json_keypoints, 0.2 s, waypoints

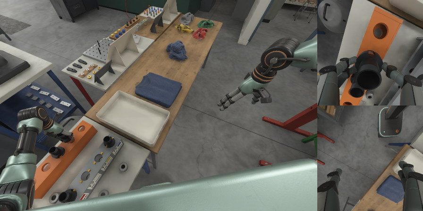R 395 -392 421, 0 0 -100, 0 100 0, 126, tips 0 -75 146, 12 74 147, -12 74 147. L 491 468 156, 0 0 -100, -28 -96 0, 54, tips 0 34 145, 12 -37 147, -12 -36 146. Base. Camera 128 -9 874, 56 -9 -82, -16 -99 0
{"right": {"points": [395.6, -392.3, 541.3, 395.2, -465.4, 421.4, 395.2, -319.3, 421.2], "thumb": [0.0, -74.9, 145.6], "index": [11.5, 73.6, 146.7], "middle": [-11.5, 73.6, 146.7]}, "left": {"points": [491.0, 467.9, 275.5, 480.8, 432.2, 155.6, 501.2, 502.9, 155.4], "thumb": [0.0, 34.3, 144.7], "index": [11.5, -36.5, 146.8], "middle": [-11.5, -36.2, 146.4]}, "base": [0.0, 0.0, 0.000]}

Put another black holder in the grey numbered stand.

{"right": {"points": [394.0, -393.8, 541.1, 394.0, -466.7, 421.0, 394.0, -320.6, 421.2]}, "left": {"points": [488.9, 465.7, 327.3, 480.6, 437.2, 207.4, 497.0, 493.4, 207.2], "thumb": [0.0, 0.0, 132.0], "index": [11.5, -5.8, 138.7], "middle": [-11.5, -6.5, 138.4]}, "base": [-0.1, 0.2, 0.000]}
